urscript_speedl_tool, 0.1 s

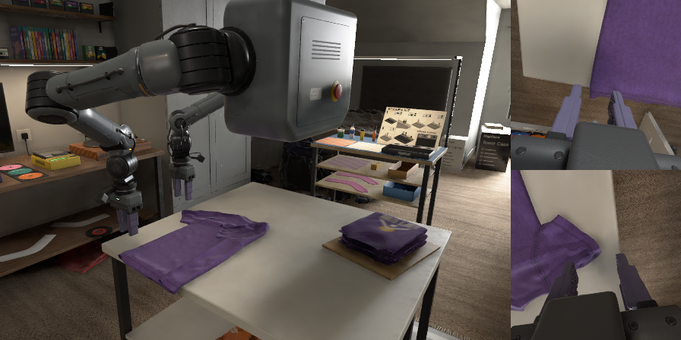R -273 492 1298, 0 100 0, -80 0 60, 50. L -385 497 1009, 0 100 0, 80 0 -59, 36. Base. Camera 577, 0 29 96, 100 -1 0

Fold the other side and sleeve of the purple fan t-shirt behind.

speedl(in_tool([-0.006, -0.003, 0.080, 0.00, 0.00, 0.00]), a=5) # right
rq_move(135) # right
speedl(in_tool([0.001, -0.008, 0.070, 0.00, 0.00, 0.00]), a=5) # left
rq_move(158) # left
set_base([0.000, 0.000, 0.00])
